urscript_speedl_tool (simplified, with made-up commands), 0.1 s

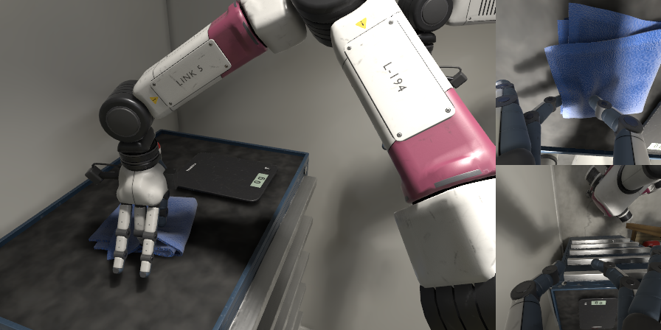R 308 312 709, 0 100 0, -32 0 -95, 40, tips 0 -30 145, 23 102 129, 0 28 146, -23 102 129. L -166 425 532, 1 100 9, 17 -9 98, 32, tips 0 26 145, 23 -98 133, 0 -24 147, -23 -101 131. Camera 1425, 0 48 88, 100 0 0

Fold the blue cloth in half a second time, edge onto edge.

right: speedl(in_tool([0.000, 0.000, 0.000, 0.00, 0.00, 0.00]), a=5)
right: rq_move(173)
right: set_thumb([0.000, 0.000, 0.000])
right: set_index([0.000, 0.000, 0.000])
right: set_middle([0.000, 0.000, 0.000])
right: set_ring([0.000, 0.000, 0.000])
left: speedl(in_tool([0.000, -0.019, 0.025, 0.00, 0.00, 0.00]), a=5)
left: rq_move(174)
left: set_thumb([0.000, 0.000, 0.000])
left: set_index([0.000, 0.009, 0.006])
left: set_middle([0.000, 0.000, 0.000])
left: set_ring([0.000, 0.000, 0.000])
